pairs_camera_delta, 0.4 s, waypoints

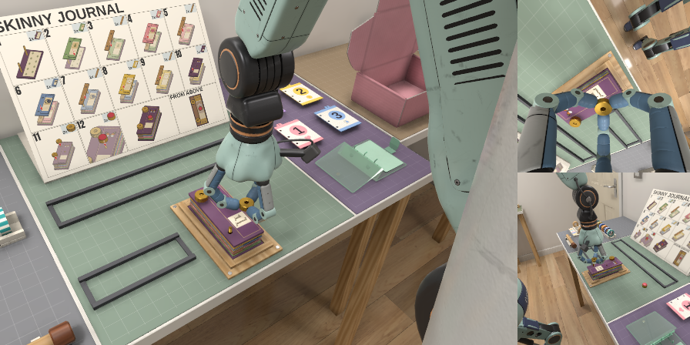R -21 58 706, -7 76 64, -46 55 -70, 19, tips 0 -19 132, 15 8 132, -15 8 132. Base. Camera 582, 7 -77 -64

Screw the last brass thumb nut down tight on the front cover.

position x=-16 y=+7 z=-4 rotation rx=+2.1 ry=-21.3 rz=-17.9 grip=-15 thumb thumb_x=+0 thumb_y=+1 thumb_z=+0 index index_x=-2 index_y=-1 index_z=-1 middle middle_x=+1 middle_y=+0 middle_z=-1 | base forward=+0 left=+0 turn_left=+0.0
